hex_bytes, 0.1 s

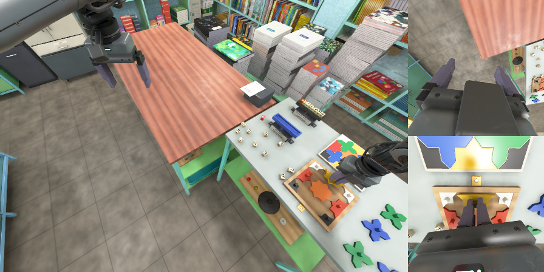R 513 577 166, 0 100 1, 70 0 -72, 11. L -221 290 372, 0 100 0, 100 0 2, 94. Base. Camera 1419, 0 85 53, 100 0 0

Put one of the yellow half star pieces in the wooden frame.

7F880681B800800800FEA800800800800800800000800800800
